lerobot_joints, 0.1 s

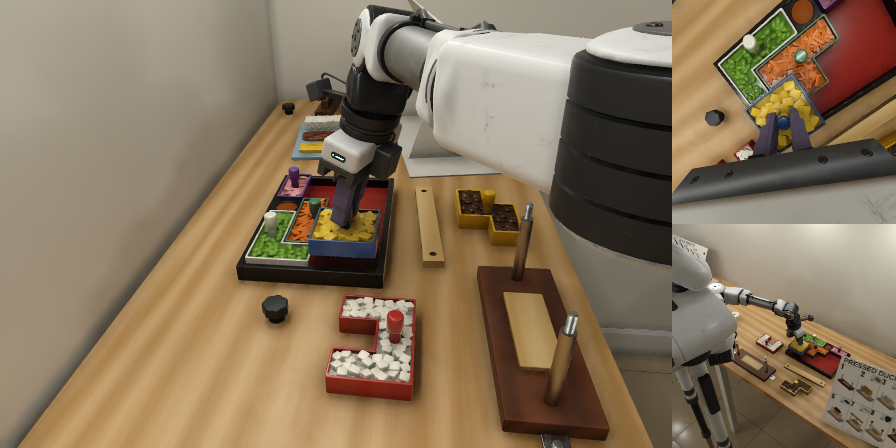R joints -68 93 93 128 -79 -76 -51, 676 13 83, 26 -5 -96, -19 -98 0, 17. Torso joints 675. Base. Camera 469 554 407, 33 -80 -51, -93 -36 -4
{"j1.pos": -67.7, "j2.pos": 93.1, "j3.pos": 92.6, "j4.pos": 128.1, "j5.pos": -78.9, "j6.pos": -76.1, "j7.pos": -51.3, "grip.pos": 15, "t1.pos": 675.1, "forward.pos": 0.0, "left.pos": 0.0, "turn_left.pos": 0.0}

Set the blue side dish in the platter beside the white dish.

{"j1.pos": -67.7, "j2.pos": 92.7, "j3.pos": 93.3, "j4.pos": 128.1, "j5.pos": -78.1, "j6.pos": -75.9, "j7.pos": -51.4, "grip.pos": 0, "t1.pos": 675.1, "forward.pos": -0.2, "left.pos": 0.1, "turn_left.pos": 0.0}
